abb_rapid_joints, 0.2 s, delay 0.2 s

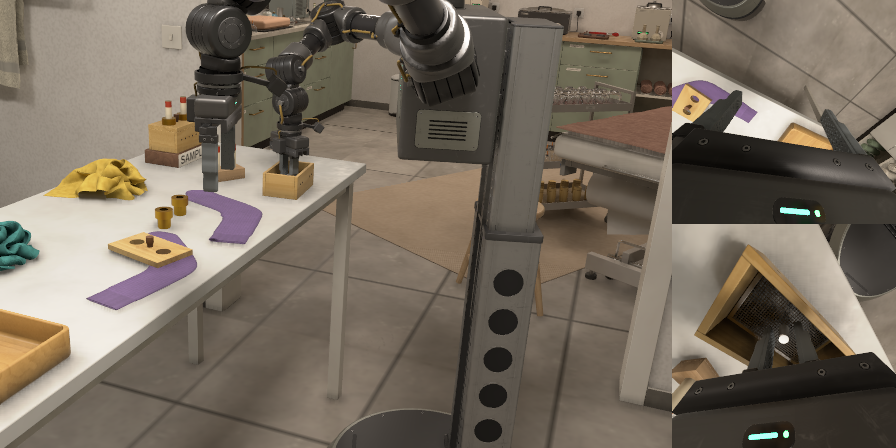R joints 94 54 -123 120 -63 -12 108, 402 -363 33, 0 0 -100, -71 70 0, 28. L joints -23 127 20 118 -66 26 138, 408 467 284, 0 0 -100, 0 100 0, 110. Torso joints 761. Base. Camera 174 1539 601, 5 -94 -34, -100 -7 5
T_ROB_R: MoveAbsJ [94.2,53.7,-122.9,120.2,-62.9,-12.1,107.7], vmax, fine, tool0;
T_ROB_R: g_MoveTo 27.8;
T_ROB_L: MoveAbsJ [-22.9,127.2,19.9,118.3,-66.0,25.8,137.9], vmax, fine, tool0;
T_ROB_L: g_MoveTo 110.0;
Set_torso [761.0];
Set_base [0.0,0.0,0.0];

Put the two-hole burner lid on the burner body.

T_ROB_R: MoveAbsJ [97.3,54.4,-122.0,122.6,-65.6,-10.1,109.7], vmax, fine, tool0;
T_ROB_L: MoveAbsJ [-22.7,127.1,19.8,118.4,-66.0,25.8,137.9], vmax, fine, tool0;
